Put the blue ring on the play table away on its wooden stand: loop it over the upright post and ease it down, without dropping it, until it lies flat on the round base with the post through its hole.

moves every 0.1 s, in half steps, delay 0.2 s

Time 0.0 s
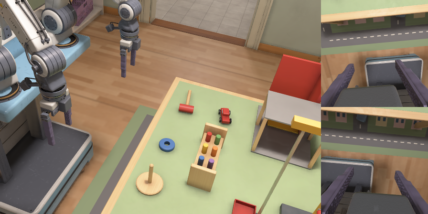C541 R441676422500600500467500406080e395565455 L484681518500600500467500406080e436567540

hold
R507502505500498500500
R518506514500494498500
R537514524498488498500
R555520535498482496500
R575528549498476496500
R592534561497472494500
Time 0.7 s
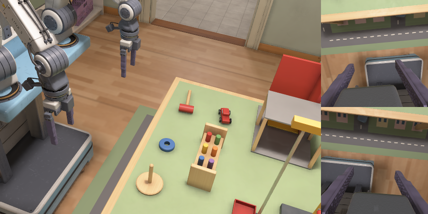C541 R443677424500600500469500405080e396565454 L484681518500600500467500406080e436567540

R605540569499470492500
R612542573499472492500
R614544574499474490500
R614546574499478490500
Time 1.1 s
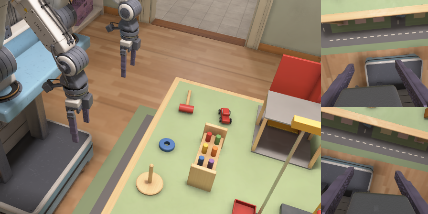C541 R456682432503600498483499401080e406567454 L484681518500600500467500406080e436567540

R614548576501480490500
R612550575501482490500
R614552574501484490500
R612554573501488492500
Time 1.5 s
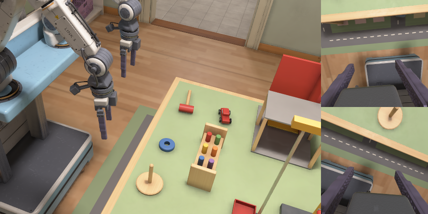C541 R475689444507600498496498400080e420573455 L484681518500600500467500406080e436567540

R612556571501490492500
R609560569501492492500
R607566567503492490500
R605572565503494490500
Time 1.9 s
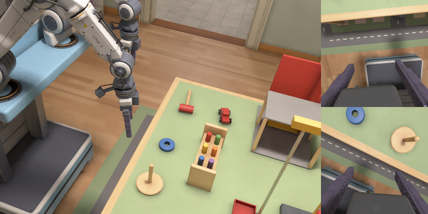C541 R493698455512599499504498400080e434581459 L484681518500600500467500406080e436567540

R601578562503496490500
R596586558503498490500
R587590550503500492500
R576594541
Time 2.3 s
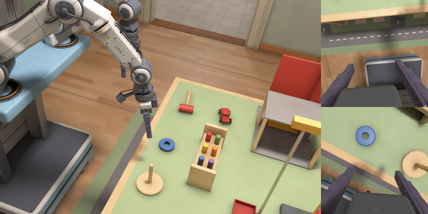C541 R510709466516599500508499400080e447594464 L484681518500600500467500406080e436567540

R558588529501500496500
R543580521
R528564511
R519548506
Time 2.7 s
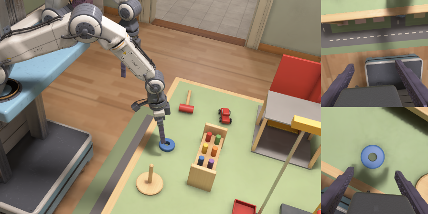C541 R523723473519598501508500400080e457610468 L484681518500600500467500406080e436567540

R510530501
hold
R502506500
hold
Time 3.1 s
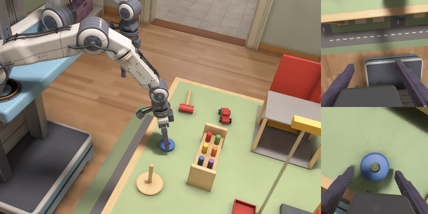C541 R526732475520598501508500400080e461619469 L484681518500600500467500406080e436567540

hold
hold
R502510500
R504522500
R506534499
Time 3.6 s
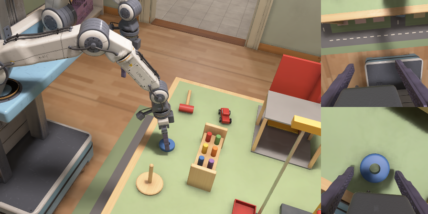C541 R527733475520598501508500400080e461620469 L484681518500600500467500406080e436567540

R508538499
R508530499
R504520500
R502510500
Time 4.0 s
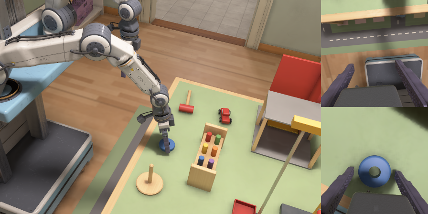C541 R528738474520598501508500400080e463623469 L484681518500600500467500406080e436567540

R500506500
hold
hold
R500500500500500500460
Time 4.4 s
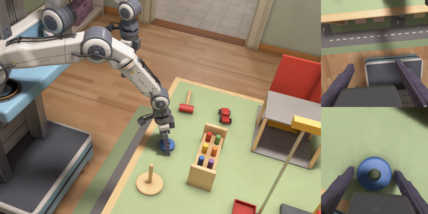C541 R528740474520598501508500400080e463626469 L484681518500600500467500406080e436567540

R500500500500500500460
R500500500500500500460
R500500500500500500490
R500500500500500500490
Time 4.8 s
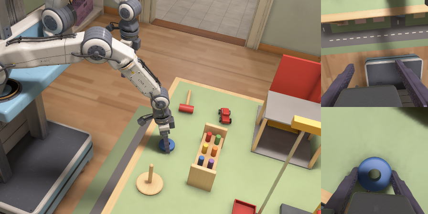C541 R528740474520598501508500400060e463626469 L484681518500600500467500406080e436567540

R500500500500500500490
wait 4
R500488500
R500476498
R500454496
R497436490500502500500
R493412479500504500500
R488396465500508500500
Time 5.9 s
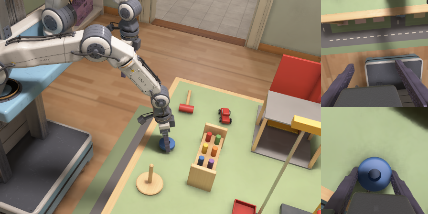C541 R528737474520598501508500400060e463624469 L484681518500600500467500406080e436567540

R481392444500512500500
R474396425500516500500
R468410403500520500500
R462426390500522502500
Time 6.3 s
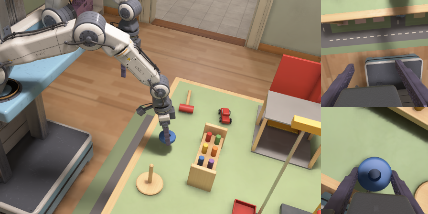C541 R527722470521598501505500400060e458612466 L484681518500600500467500406080e436567540

R457444380500524502500
R456460375500526502500
R457476380500526500500
R462486390500524500500
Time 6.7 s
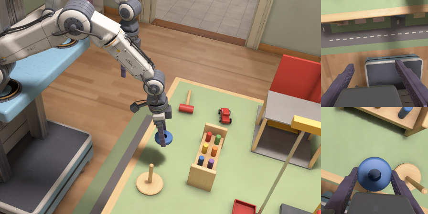C541 R521709453521598499493500400060e452600458 L484681518500600500467500406080e436567540

R468496407498522500500
R474500425498518500500
R481502444498512500500
R485502462500508500500
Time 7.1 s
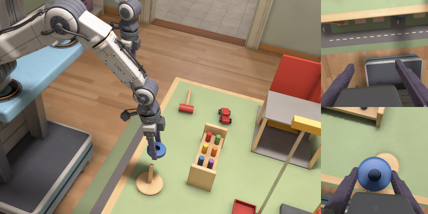C541 R515706435520598496480501402060e447596449 L484681518500600500467500406080e436567540

hold
hold
R500500498
hold
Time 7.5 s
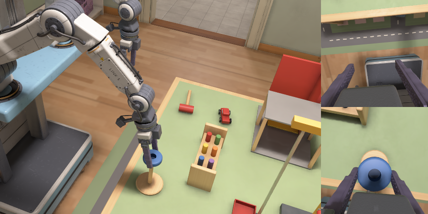C541 R512707427520598495474500403060e446595446 L484681518500600500467500406080e436567540

hold
R500510500
R500520500
R500530500
R500536500
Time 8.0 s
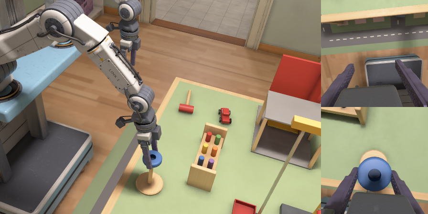C541 R512707427520598495474500404060e446596445 L484681518500600500467500406080e436567540

R500544500
R500554500
R500562500
R500570500
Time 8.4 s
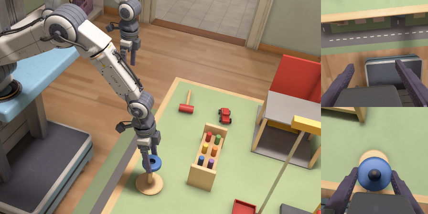C541 R512713427520598495474500404060e448599445 L484681518500600500467500406080e436567540

R500570500
R500568500
R500560500
R500554500
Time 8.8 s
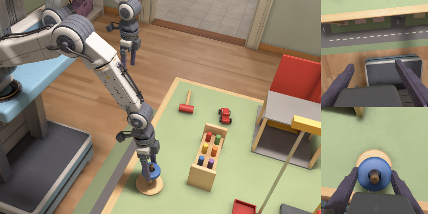C541 R512724427520598495474500404060e453605444 L484681518500600500467500406080e436567540

R500546500
R498540500
R498532500
R500524500
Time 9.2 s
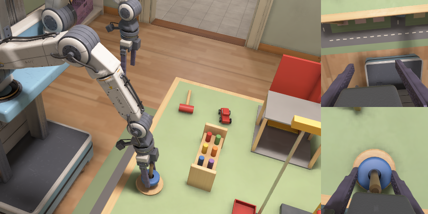C541 R512733427520598495474500404060e456612443 L484681518500600500467500406080e436567540

R500516500
R500510500
hold
hold
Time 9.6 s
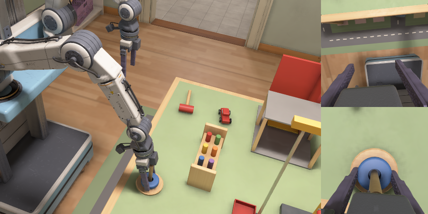C541 R512737427520598495474500404060e457615442 L484681518500600500467500406080e436567540

hold
R500502500500500500520
hold
hold
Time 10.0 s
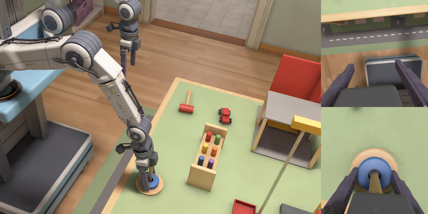C541 R512737427520598494474500404060e457616442 L484681518500600500467500406080e436567540

hold
R498492500
R496482500
R492462503
R488444503
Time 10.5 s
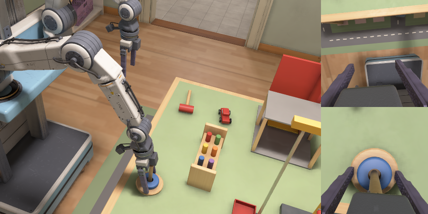C541 R512737427520598495474500404080e457616442 L484681518500600500467500406080e436567540

R482424504
R475406507
R469394508
R465388510
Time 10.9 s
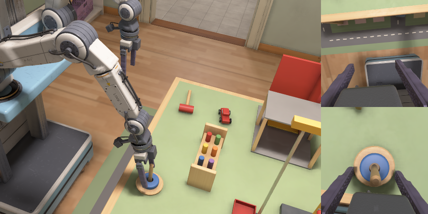C541 R510728428520598494474500404080e454609443 L484681518500600500467500406080e436567540

R465394510
R467406508
R471422508
R476440505
